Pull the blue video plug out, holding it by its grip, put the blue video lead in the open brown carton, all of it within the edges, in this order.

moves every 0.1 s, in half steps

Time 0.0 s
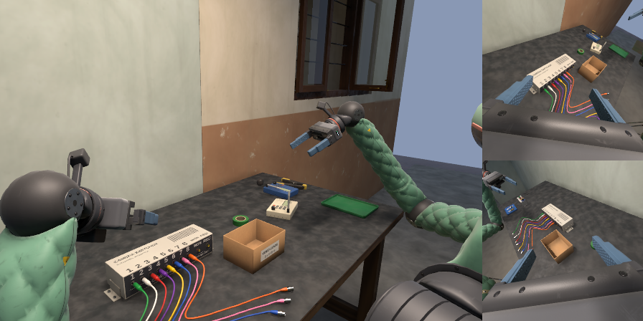C515 R547558498419551472468502595110e673626522 L443567387511550586599498489110e454646272

R504500498 L504500498
Re505476506
Re529454510
Re548438512
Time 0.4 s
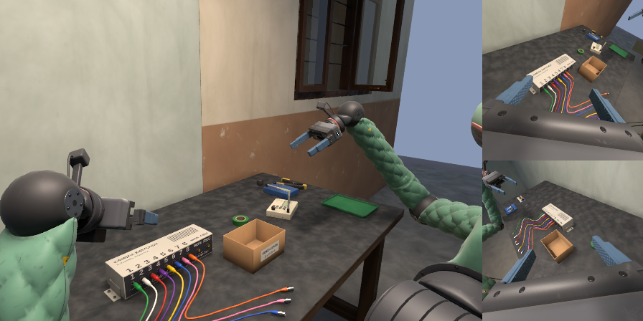C515 R547558498419552472468502595110e677622523 L443567387511550586599498489110e454646272

Re547434511
Re546432509
Re543434506
R503502501e538434504
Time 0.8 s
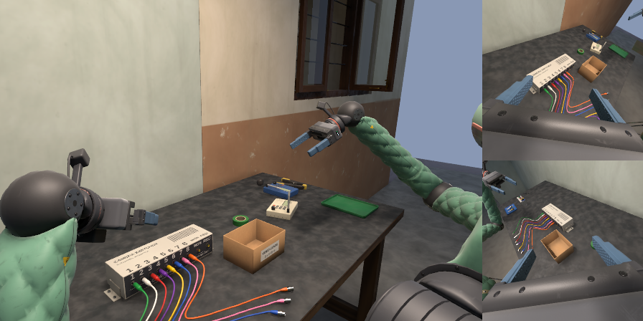C515 R546558498419552472468502595110e689610524 L443567387511550586599498489110e454646271

Re535438503
Re519452502
hold
hold
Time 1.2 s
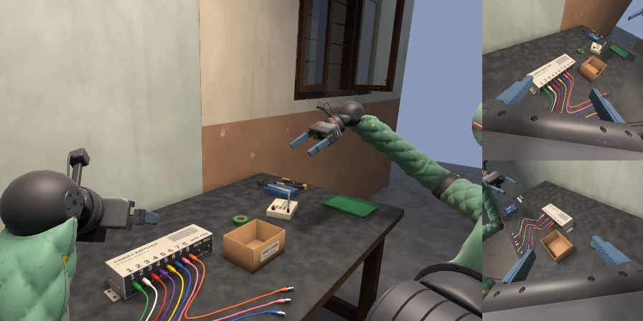C515 R546558498419552472468502595110e695601524 L443567387511550586599498489110e454646271

hold
hold
hold
R480510490496504495492 L495498498
R449520478489506487476 L486496498
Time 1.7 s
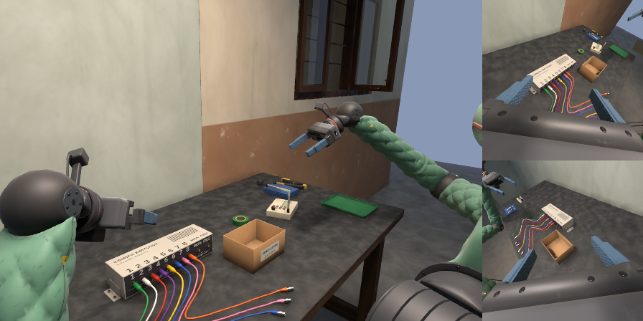C515 R544559497420553472469505595095e694601524 L442567387511550586599498489110e454646272

R412534460485510478500 L474494497
R391544448483516473485 L470492497
R383548436485520469500 L467490496
R387548432488522470484 L469490495
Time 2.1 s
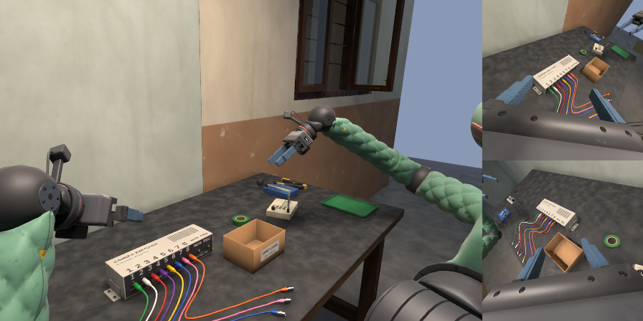C515 R521568486429565473483520596060e671595528 L435565387511550586599498489110e453643272

R391550426491524471500 L469490495
R395554424493526472484 L467490496
R398556423498528472500 L467490496
R404556420501530475485e360442476 L467490496
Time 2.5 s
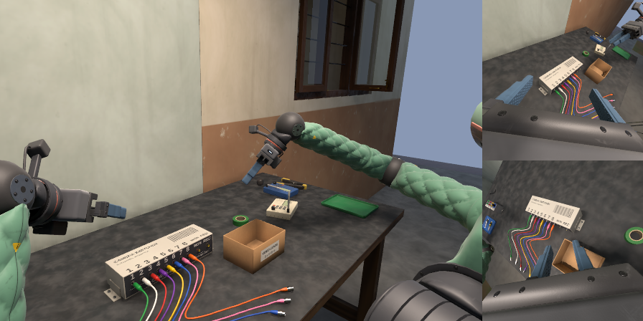C515 R498579470439578483506526596028e643587527 L428563386511550586599498489110e451640272

R406560416505532478500 L467490496
R412564418508534480490 L467488496
R414570417510536484500 L466488499
R415574419514538487500 L466490499
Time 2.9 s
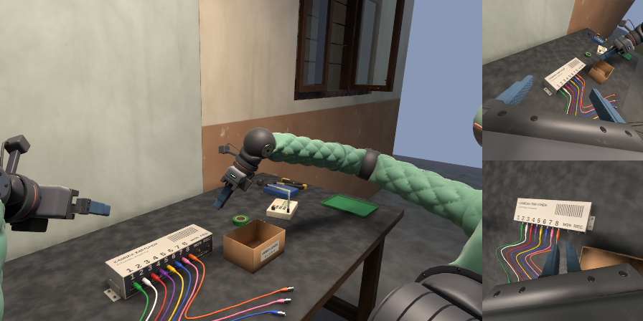C515 R480593453448586502532518593013e615577519 L422561384511550586599498489110e450637271

R509496509498496501500 L501502502500500500500 B500500500
hold
R538476542 B500501501
L488500503499500498500 B500500502
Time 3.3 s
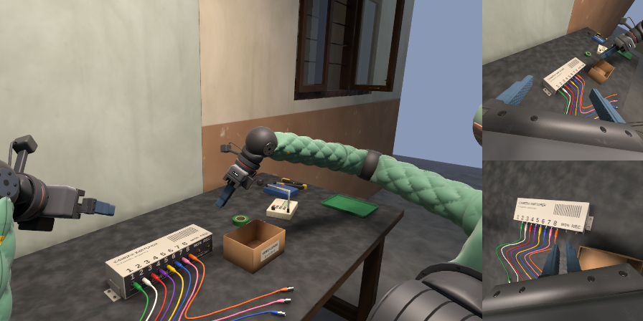C515 R483590457447585497527520594013e616578520 L423562386510550586599498489110e450638271

hold
L504502494
L511502499501500502500e498478486
Le499470479
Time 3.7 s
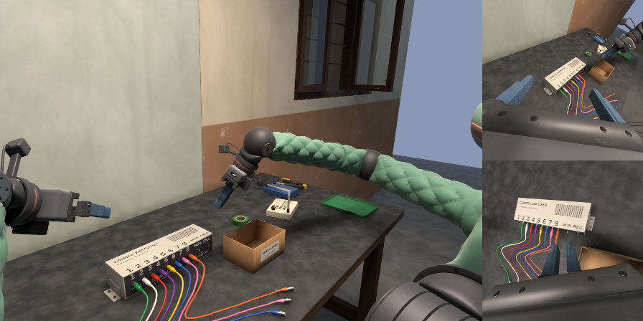C515 R482590456447585497527520594013e616578520 L422563385511550586599498489110e450637270

Le498466477
hold
hold
hold
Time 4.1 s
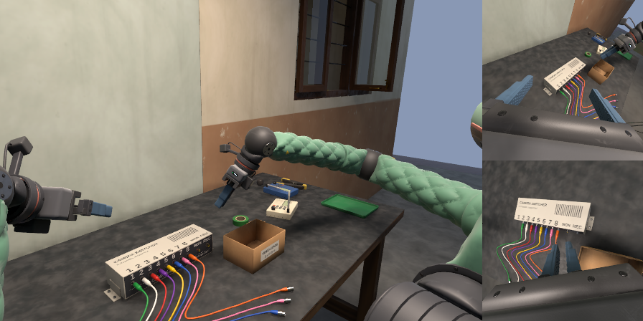C515 R483590456447585497527520594013e617578520 L422562385511550586599498489110e451635267

hold
hold
Le497476488
Le500466476
L504500498e501460469
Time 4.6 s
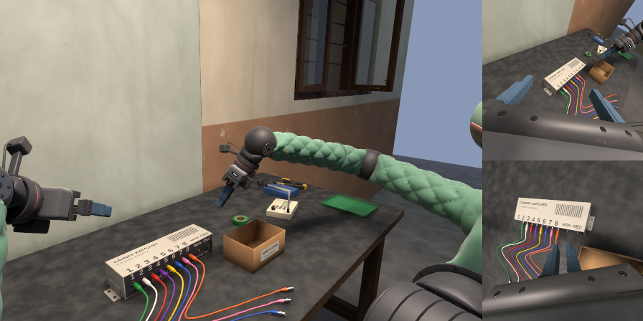C515 R483590456447585497527520594013e617578520 L422562385511550586599498489110e451633265

Le501462471
Le500460473
Le500458473
Le500458473
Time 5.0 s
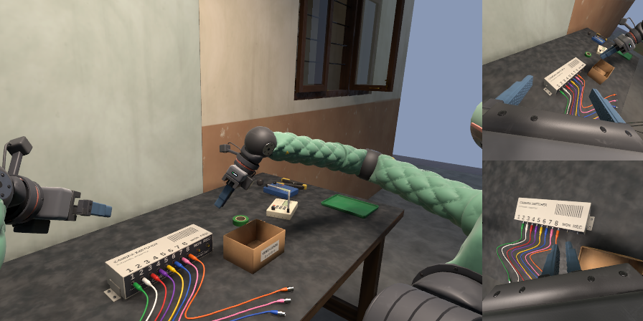C515 R483590456447585497527520594013e617578520 L422562385511550586599498489110e453628259

Le500460478
Le501462479
Le500462482
hold
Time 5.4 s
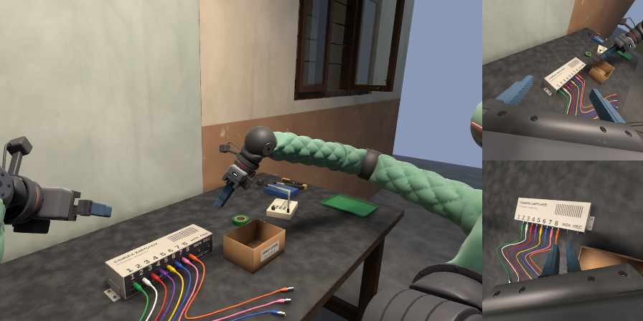C515 R483590456447585497527520594013e617578520 L422562385511550586599498489110e454623254

hold
hold
R490510483504508500500
R473520462509516500500
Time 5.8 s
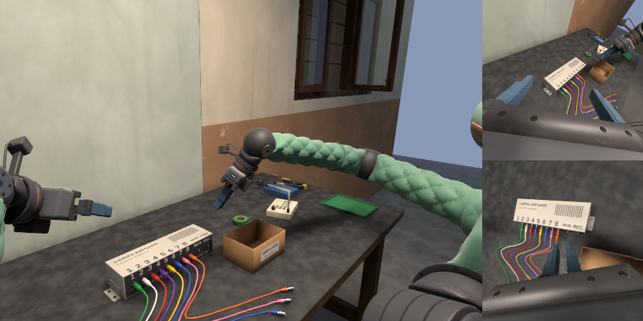C515 R481591454447585500530518594013e615577519 L423562385511550586599498489110e455622254

R452534437513524500500
R440546425515532499500
R435558425517534499500
R436566431518536500500
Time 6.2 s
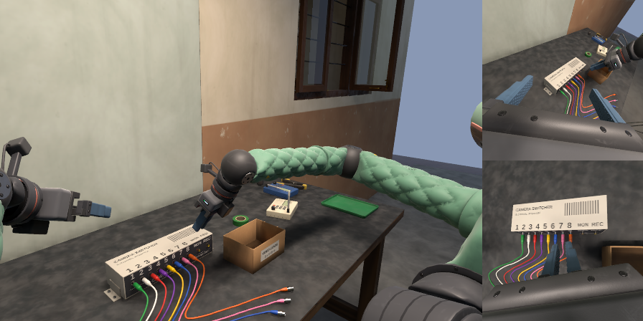C515 R468602439450584521550508586013e595572509 L422562384511550586599498489110e455622254

R445566451516532501500
R455564471513526500500
R471552490511518499500
R484538499507512501500
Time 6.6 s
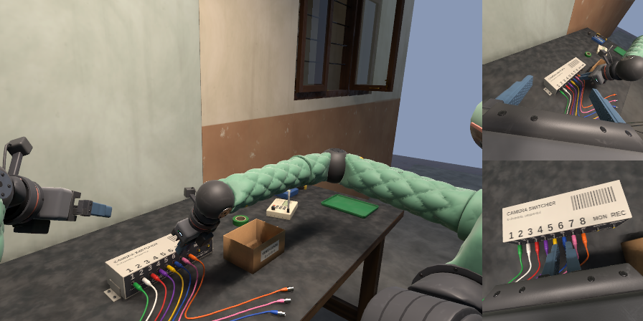C515 R460613434455582536563501577013e579572498 L422562385511550586599498489110e454622254

R494522505504508500500
R498510501
hold
hold
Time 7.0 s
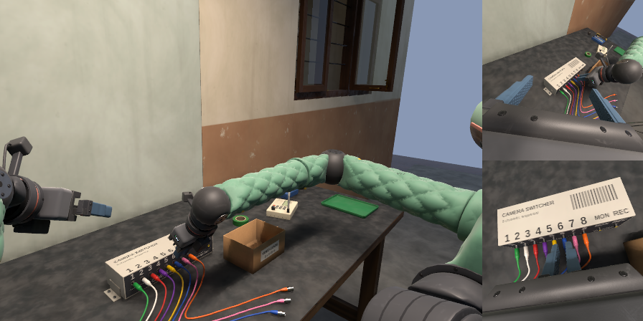C515 R458616434457581539566499575013e577573496 L422562384511550586599498489110e454622254

R503500501
hold
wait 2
R504500500
R506500499
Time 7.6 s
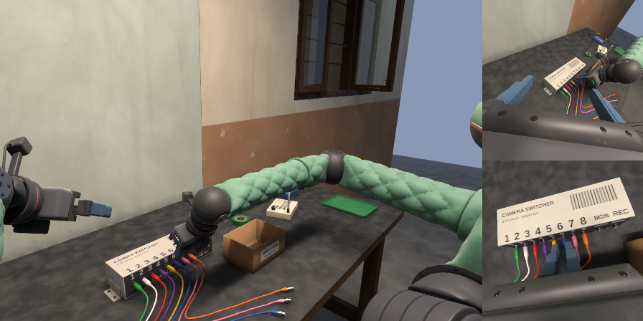C515 R458616435457581539566500575013e577573497 L422562385511550586599498489110e454622254

hold
hold
hold
R499510503
R499522507
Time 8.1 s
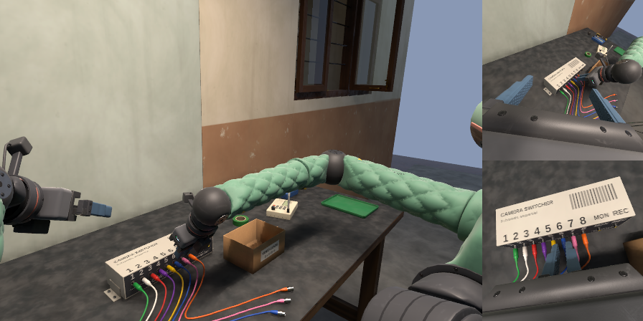C515 R458617435457581539566499575013e577573497 L422562385511550586599498489110e454622254

R495532509
R494534510499500503500
R491536509
R494536510
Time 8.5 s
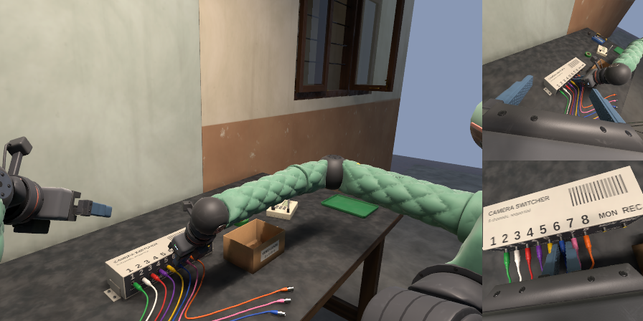C515 R456624437456581538566501575013e578578497 L422562385511550586599498489110e454622254

R495530507
R495522504
R499514503
hold
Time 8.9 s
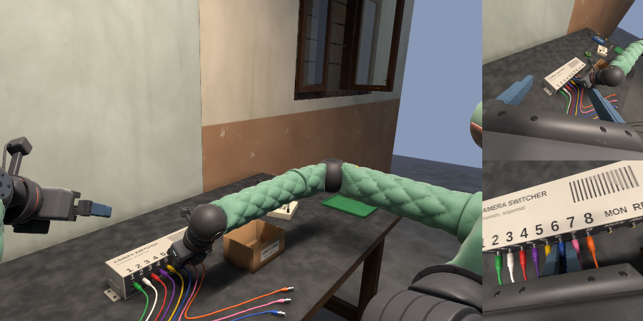C515 R455628438456581538566500575013e577581497 L422562385511550586599498489110e455622254

hold
R502500499500500500487
hold
hold
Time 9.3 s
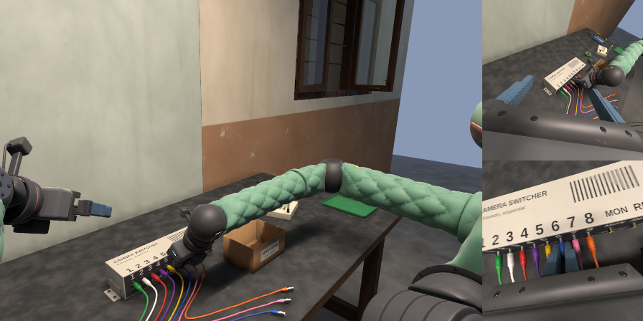C515 R455628438456581538566500575009e577581497 L422562384511550586599498489110e454622254

hold
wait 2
R508500498
R511500495
R515500490
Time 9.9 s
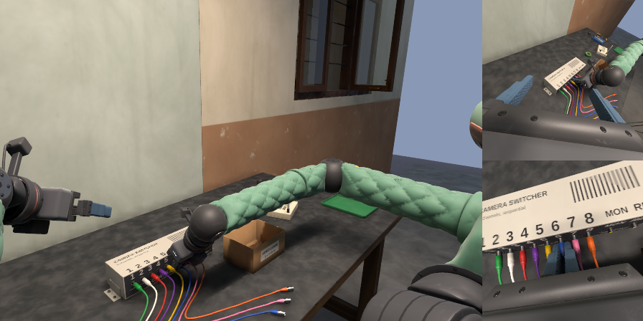C515 R455628438455581538566501575009e577581497 L422562385511550586599498489110e454622254

R522500485
R528500480
R528498480
R516500488
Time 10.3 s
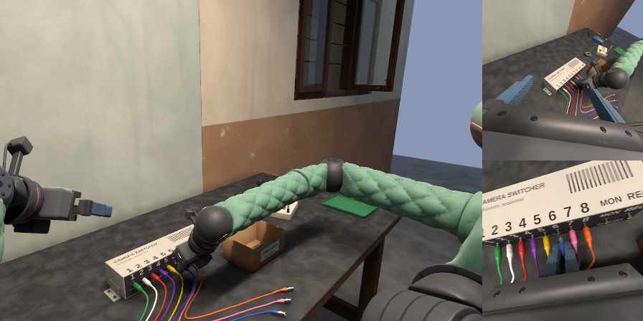C515 R459628435456581538566501575009e578581498 L423562385511550586599498489110e454622254

hold
hold
hold
hold
hold
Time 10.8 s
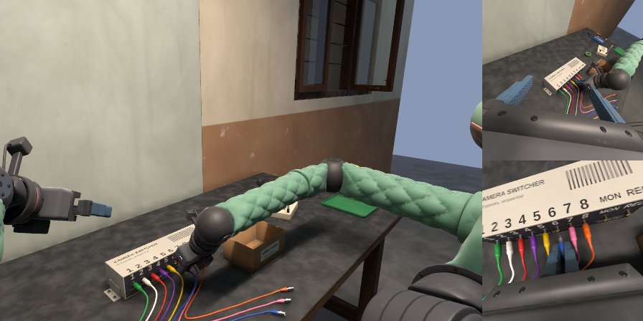C515 R460628434456581538566500575009e578581498 L422562385511550586599498489110e454622254

R508472494e495472494
R514440482
R503412456504500503500
R489404430507500505500
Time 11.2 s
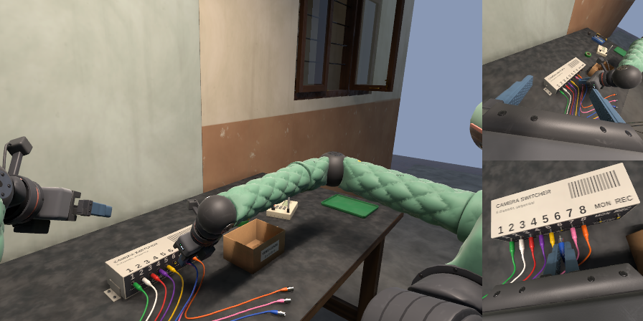C515 R461618430455581539566500575009e577574496 L423562385511550586599498489110e454622254

R477394405508500507500
R478392393507500510500
R497392397506500508500
R524394415505500506500
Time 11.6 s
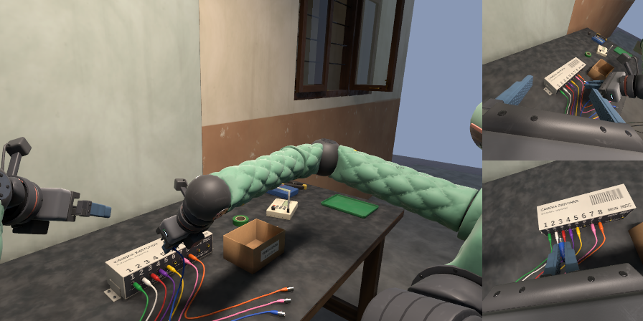C515 R457596410451576543566500575009e566560483 L422562384511550586599498489110e454622254

R552392442504500505500
R575394471504500505500
R590396497
R594398515502500504500
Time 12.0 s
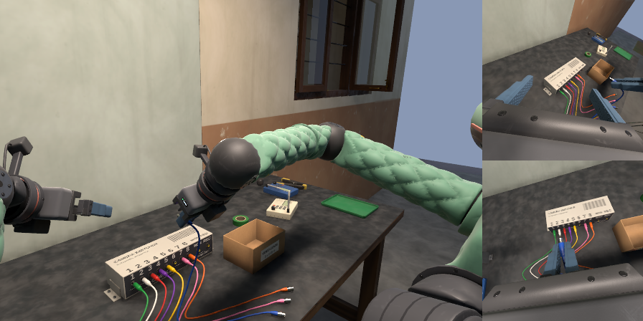C515 R470573402448573545566500575009e569547482 L423562385511550586599498489110e454622254

R594396524
R594396530503502501500
R594396530
R593398527
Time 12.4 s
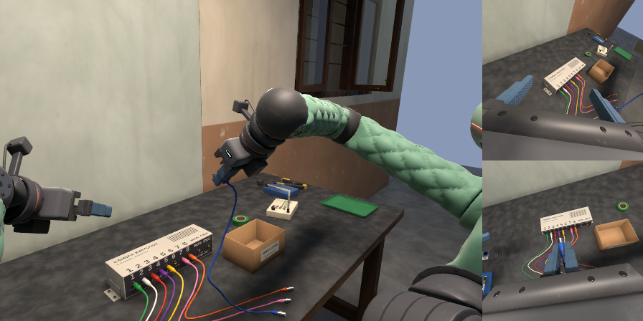C515 R489552407447572546566500575009e582536489 L422562385511550586599498489110e454622254

R595396523
R594398521500502500500
R584398528500504500500e579418509
R571396541500508500500e606388498
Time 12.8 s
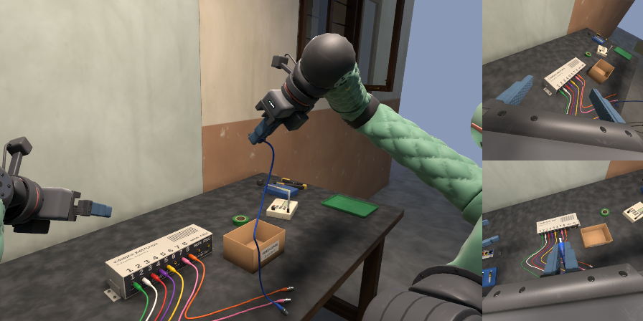C515 R506533411447571546566500575009e596524493 L422562385511550586599498489110e454622254

R548396563499514498500e634366484
R526398587498516496500e646364468
R507402607496518497500e641370452
R496412617496520500500e609400450
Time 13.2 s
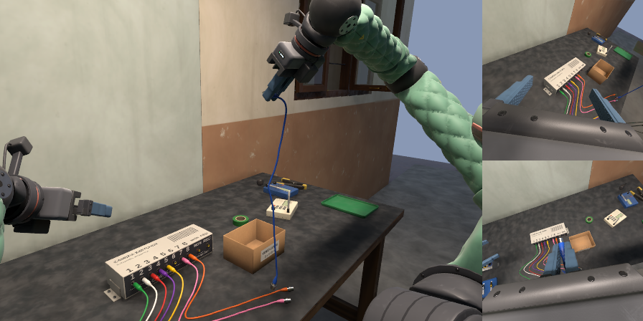C515 R514509429455573551574499567009e626497488 L423562384511550586599498489110e454622254

R493426623496522500500e560446469
R491442624496524497500e517486490
R490462622496524497500e502494495
R491474624496524497500e511480481
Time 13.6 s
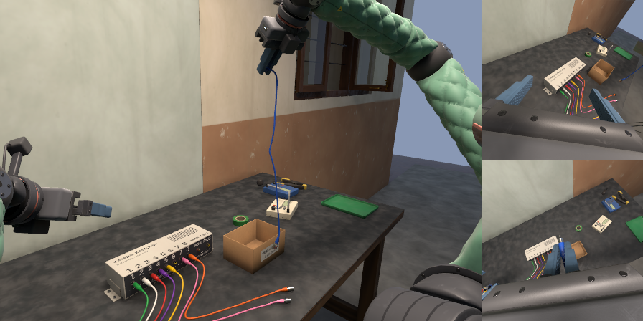C515 R511496455465576555585500553009e636490485 L422562385511550586599498489110e454622254

R495482620496522497500e505484487
R496488613495520498500e488502499
R494498607495518498500
R493504592495514498500
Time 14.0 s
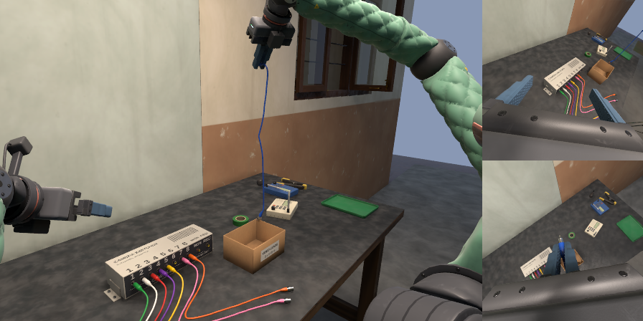C515 R509493479475579556591500540009e638490486 L423562384511550586599498489110e455622254

R496504562494510496500
R502502532494508496500
R503500512
hold
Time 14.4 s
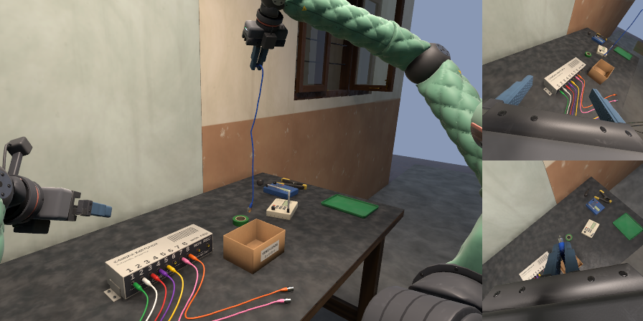C515 R508494488480582554594500535009e636492487 L422562385511550586599498489110e455623254

hold
R504502500
R504502500498500501500
hold
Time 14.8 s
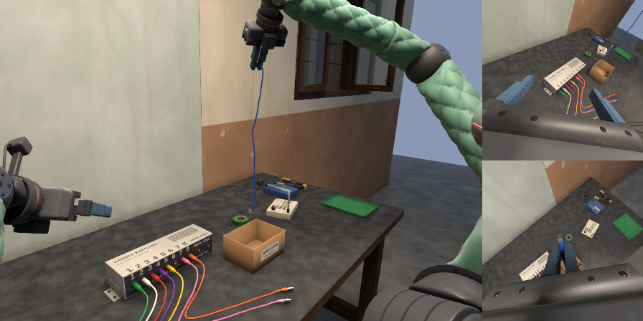C515 R508494488480582554594500535009e636492487 L422562385511550586599498489110e455622254

hold
hold
hold
hold
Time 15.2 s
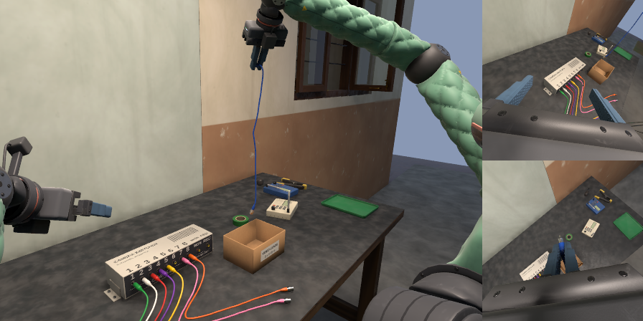C515 R508494488480582554594500535009e636492487 L422562385511550586599498489110e455622254

hold
hold
hold
hold
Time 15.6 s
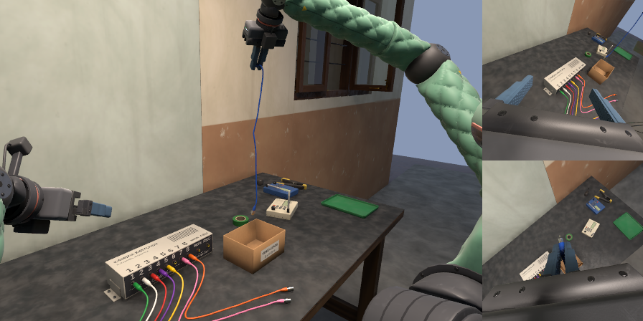C515 R508494488480582554594500535009e636492487 L422562385511550586599498489110e455622254

hold
hold
hold
hold
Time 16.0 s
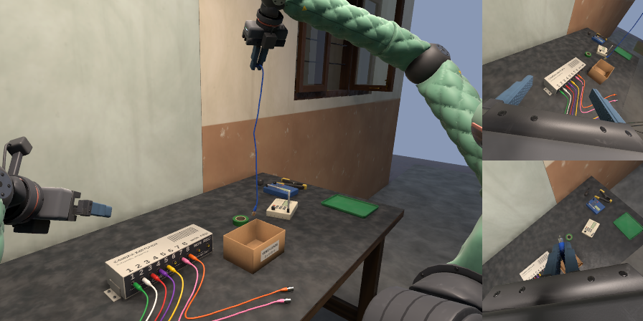C515 R508494488480582554594500535009e636492487 L422562385511550586599498489110e455622254

hold
hold
hold
hold
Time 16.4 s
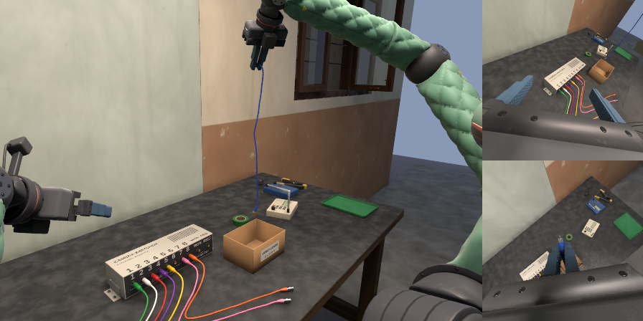C515 R508494488480582554594500535009e636492487 L422562385511550586599498489110e455622254

hold
hold
hold
hold
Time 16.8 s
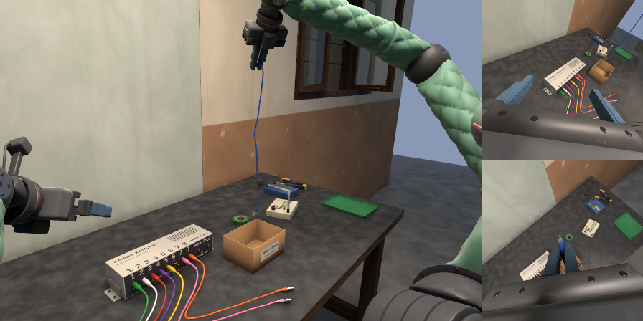C515 R508494488480582554594500535009e636492487 L422562385511550586599498489110e455622254

hold
hold
hold
hold
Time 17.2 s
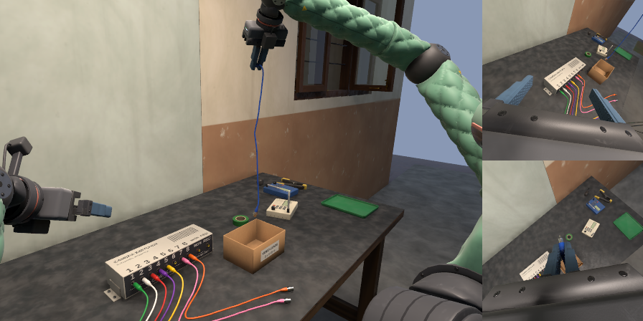C515 R508494488480582554594500535009e636492487 L422562385511550586599498489110e455622254

hold
hold
hold
hold
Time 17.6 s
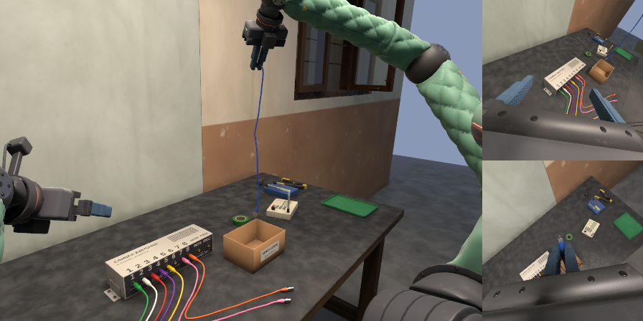C515 R508494488480582554594500535009e636492487 L422562385511550586599498489110e455622254

hold
hold
R504504498
R504524498
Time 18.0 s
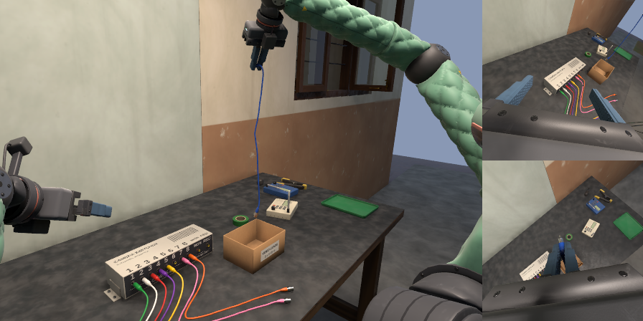C515 R508494488480582554594500535009e636492487 L422562385511550586599498489110e455622254

R504548500500498500500
R507578501
R511600499
R508614498
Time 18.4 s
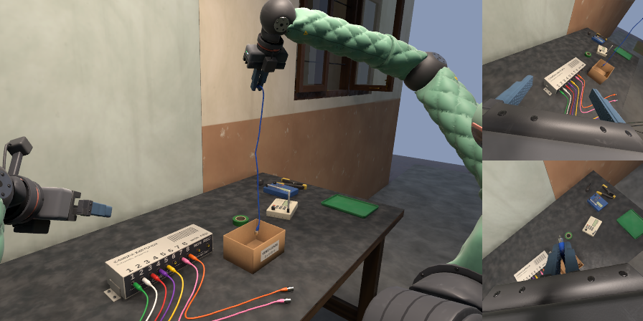C515 R509511488479582554593500536009e639497493 L422562385511550586599498489110e454622254

R501612497500498500500e492534526
R482610491497492499500e475536523
R463604482492484497500e458542523
R449598476483468493500e447554528
